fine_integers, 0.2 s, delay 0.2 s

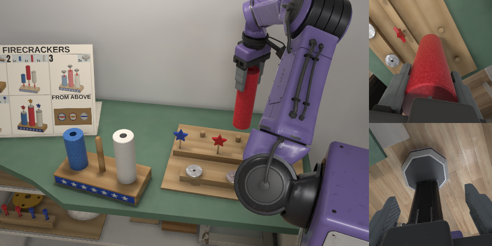R 325 -108 362, 0 0 -100, 0 -100 0, 94. L 553 381 271, 1 0 -100, 86 -51 0, 54. Base. Camera -399 226 894, 73 26 -64, 36 -93 3
32486,-10850,36244,-31403,2,30,9400,55325,38052,27082,27311,15507,133,5386,0,0,0

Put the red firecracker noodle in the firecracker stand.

32504,-10829,36242,-31413,10,28,9400,48972,47307,31079,27465,15183,43,4288,-8,-1,3
